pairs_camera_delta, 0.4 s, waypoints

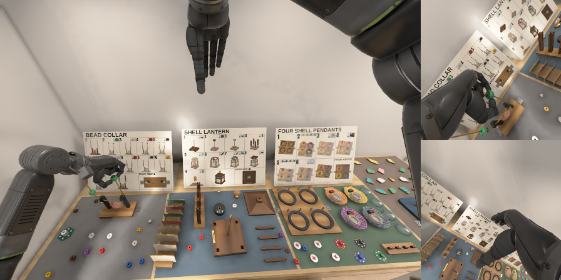R -20 -135 341, 0 80 60, -5 -60 80, 96, tips 15 -12 123, 21 106 124, 4 106 125, -13 107 122, -28 104 102. L -355 150 573, 0 80 60, -38 56 -74, 9, tips 17 -29 107, 18 -63 108, 6 -44 65, -10 -43 57, -22 -41 52. Base. Head -3 36. Camera 676, 0 -80 -60

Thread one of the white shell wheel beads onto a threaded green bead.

R: position x=+0 y=+0 z=+0 | L: position x=+0 y=-13 z=-10 grip=+5 thumb thumb_x=+0 thumb_y=+3 thumb_z=+0 index index_x=-1 index_y=-4 index_z=+0 middle middle_x=+0 middle_y=+0 middle_z=+6 ring ring_x=+0 ring_y=+0 ring_z=+4 little little_x=+0 little_y=+1 little_z=+3 | base forward=+0 left=+0 turn_left=+0.0
